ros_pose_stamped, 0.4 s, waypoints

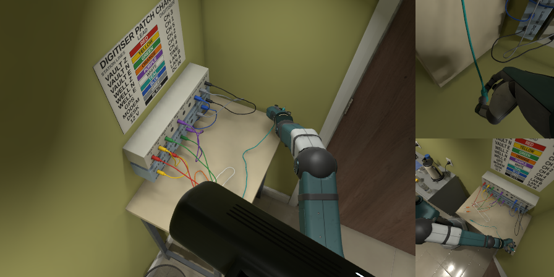R 790 304 985, 87 -26 -43, 19 96 -18, 2, tips 19 34 106, 20 57 108, 6 46 63. Base. Camera -100 179 2004, 49 29 -82, 45 -89 -4
pose: {position: {x: 0.7897, y: 0.3044, z: 0.9848}, orientation: {x: 0.034, y: 0.844, z: -0.130, w: 0.519}}
gripper: {position: 0.0024}
thumb: {thumb_x: 0.0191, thumb_y: 0.0339, thumb_z: 0.1061}
index: {index_x: 0.0197, index_y: 0.0570, index_z: 0.1078}
middle: {middle_x: 0.0063, middle_y: 0.0455, middle_z: 0.0628}
base: {forward: 0.0000, left: 0.0000, turn_left: 0.000}

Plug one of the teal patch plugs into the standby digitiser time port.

pose: {position: {x: 0.7867, y: 0.3282, z: 1.0749}, orientation: {x: -0.091, y: 0.790, z: -0.184, w: 0.577}}
gripper: {position: 0.0000}
thumb: {thumb_x: 0.0196, thumb_y: 0.0403, thumb_z: 0.1029}
index: {index_x: 0.0204, index_y: 0.0497, index_z: 0.1036}
middle: {middle_x: 0.0063, middle_y: 0.0455, middle_z: 0.0624}
